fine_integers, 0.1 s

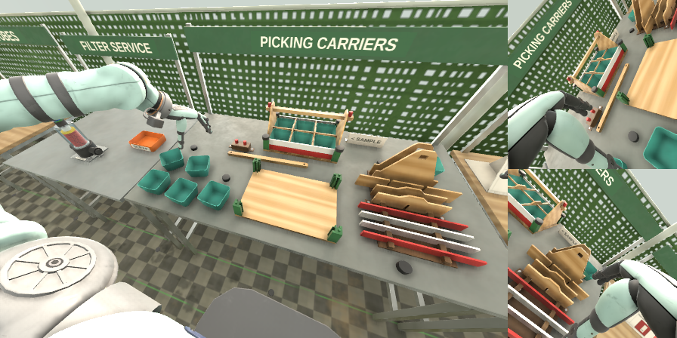R 483 -353 284, 7 0 -100, 100 0 7, 81, tips 13 -10 103, 18 89 104, 3 90 105. L 439 358 275, 0 0 -100, -94 34 0, 81, tips 13 10 103, 18 -89 104, 3 -90 105. Base. Head 22 41. Camera 125 29 580, 62 29 -73, 38 -92 -4
48286,-35301,28416,21858,21852,790,8060,1267,-1043,10327,1783,8905,10425,339,8967,10526,43941,35777,27482,18016,-25716,-54,8060,1268,1036,10330,1784,-8905,10425,342,-8955,10524,0,0,0,3907,7197

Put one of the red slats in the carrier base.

48544,-35291,28304,21852,21849,751,8060,1258,-1031,10331,1785,8896,10429,337,8960,10529,44191,35779,27345,18003,-25703,-81,8060,1268,1035,10330,1784,-8905,10425,342,-8955,10524,-674,-1911,621,3907,7197
